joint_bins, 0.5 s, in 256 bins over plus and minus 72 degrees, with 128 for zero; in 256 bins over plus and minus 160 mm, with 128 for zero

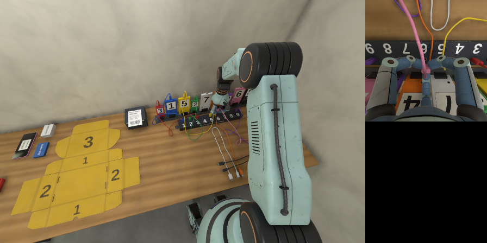R joints 14 44 83 1 51 -74, 514 -142 849, -12 1 -99, 50 86 -5, 8, tips 0 -12 130, 10 6 130, -11 6 132. Torso joints 270. Base. Camera 44 192 1509, 56 -14 -82, -24 -97 0

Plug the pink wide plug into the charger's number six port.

128 129 127 128 128 128 1 128 126 130 131 129 130 126 129 130 128 128 128 128
